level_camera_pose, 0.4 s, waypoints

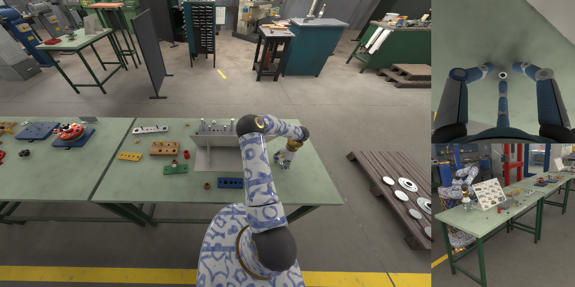R 395 734 465, 1 100 0, 0 0 100, 38, tips 0 -27 147, 24 14 147, -23 13 147. Base. Head 0 50. Camera 1604, 0 76 65, 100 0 0
R599684366501600500500500600038t500500500i500500500m500500500 B500500500 E500500

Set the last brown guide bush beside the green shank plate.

R599675364501600500500500600038 E499500
